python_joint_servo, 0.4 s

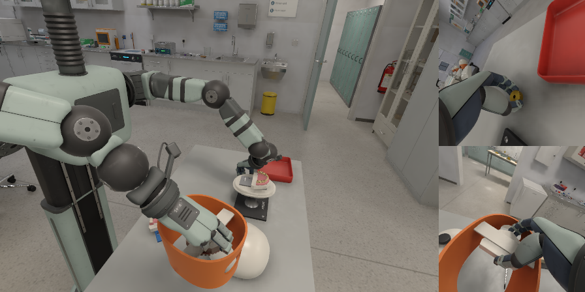R joints 139 41 38 116 32 9 -1, 543 -164 1101, 9 42 -90, 98 -20 0, 54, tips 12 6 105, 20 74 105, 4 72 105, -8 37 47. L joints 97 6 5 58 53 -62 107, 471 346 869, 0 -1 -100, 90 -45 1, 18, tips 12 -27 104, 20 -57 105, 5 -60 105, -9 -36 47. Torso joints 804. Base. Camera 665 -438 1448, -33 82 -47, 92 40 4
right.servo_j([2.431, 0.717, 0.662, 2.025, 0.564, 0.156, -0.020])
right.gripper.move(0.054)
right.move_thumb(0.012, 0.006, 0.105)
right.move_index(0.020, 0.074, 0.105)
right.move_middle(0.004, 0.072, 0.105)
right.move_ring(-0.008, 0.037, 0.047)
left.servo_j([1.686, 0.097, 0.085, 1.014, 0.927, -1.076, 1.872])
left.gripper.move(0.018)
left.move_thumb(0.012, -0.027, 0.104)
left.move_index(0.020, -0.057, 0.105)
left.move_middle(0.005, -0.060, 0.105)
left.move_ring(-0.009, -0.036, 0.047)
torso.move(0.804)
base.move(0.000, 0.000, 0.000)

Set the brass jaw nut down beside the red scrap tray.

right.servo_j([2.434, 0.719, 0.662, 2.026, 0.566, 0.153, -0.019])
right.gripper.move(0.039)
right.move_thumb(0.015, 0.034, 0.100)
right.move_index(0.018, 0.059, 0.104)
right.move_middle(0.005, 0.058, 0.102)
left.servo_j([1.694, 0.099, 0.089, 1.022, 0.929, -1.074, 1.872])
left.gripper.move(0.022)
left.move_thumb(0.012, -0.025, 0.104)
left.move_index(0.021, -0.059, 0.105)
left.move_middle(0.005, -0.062, 0.105)
